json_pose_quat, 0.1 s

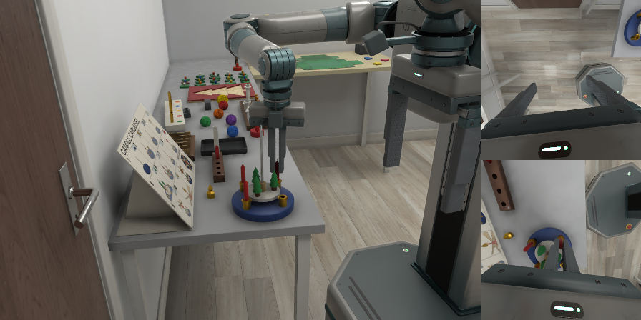R 487 4 86, 0 -1 -100, -92 40 -1, 10. L 413 441 260, 0 0 -100, 0 -100 0, 128. Base. Camera 766 892 541, -18 -89 -42, -97 22 -4
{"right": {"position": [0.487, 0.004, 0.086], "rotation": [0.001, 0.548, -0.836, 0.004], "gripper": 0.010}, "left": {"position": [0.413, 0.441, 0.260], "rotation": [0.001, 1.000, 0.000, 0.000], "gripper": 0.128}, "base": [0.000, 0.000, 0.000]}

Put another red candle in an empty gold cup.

{"right": {"position": [0.487, 0.004, 0.071], "rotation": [0.004, 0.548, -0.837, 0.003], "gripper": 0.006}, "left": {"position": [0.414, 0.441, 0.260]}}
